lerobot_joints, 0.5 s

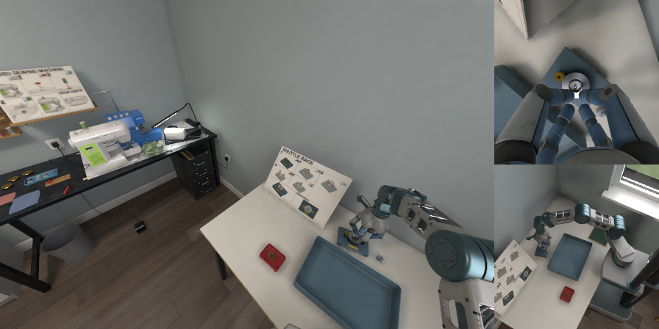R joints 41 -64 54 64 0 61 106, 646 97 848, 0 0 -100, 14 -99 0, 17, tips 0 -18 157, 18 0 157, 0 18 157, -18 0 157. Torso joints 581. Base. Camera 4 221 1565, 58 53 -62, 67 -74 0
{"j1.pos": 40.6, "j2.pos": -64.4, "j3.pos": 54.4, "j4.pos": 64.3, "j5.pos": -0.2, "j6.pos": 61.1, "j7.pos": 106.3, "grip.pos": 11, "thumb_x.pos": 0.0, "thumb_y.pos": -17.8, "thumb_z.pos": 157.4, "index_x.pos": 17.9, "index_y.pos": 0.0, "index_z.pos": 157.1, "middle_x.pos": 0.0, "middle_y.pos": 18.1, "middle_z.pos": 157.3, "ring_x.pos": -17.9, "ring_y.pos": 0.0, "ring_z.pos": 157.2, "t1.pos": 581.0, "forward.pos": 0.0, "left.pos": 0.0, "turn_left.pos": 0.0}

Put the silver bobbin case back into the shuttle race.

{"j1.pos": 46.7, "j2.pos": -65.3, "j3.pos": 55.4, "j4.pos": 64.2, "j5.pos": -0.5, "j6.pos": 60.3, "j7.pos": 51.1, "grip.pos": 11, "thumb_x.pos": 0.0, "thumb_y.pos": -17.7, "thumb_z.pos": 157.4, "index_x.pos": 17.6, "index_y.pos": 0.0, "index_z.pos": 157.0, "middle_x.pos": 0.0, "middle_y.pos": 18.1, "middle_z.pos": 156.7, "ring_x.pos": -17.9, "ring_y.pos": 0.0, "ring_z.pos": 157.3, "t1.pos": 580.3, "forward.pos": 0.0, "left.pos": 0.0, "turn_left.pos": 0.0}
